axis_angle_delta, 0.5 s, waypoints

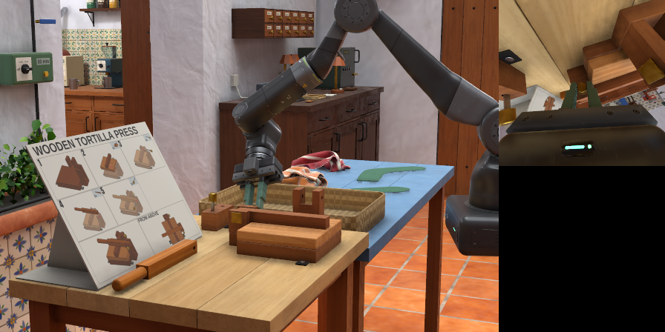R 632 68 70, 2 71 -70, -92 28 26, 18. Base. Camera 424 1796 468, 12 -98 -17, -99 -12 0

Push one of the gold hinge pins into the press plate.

position: 0.4 1.3 0.0; rotation: 0.79 -0.61 -0.08 0.9; gripper: 0.0
base: 0.0 -0.1 0.1
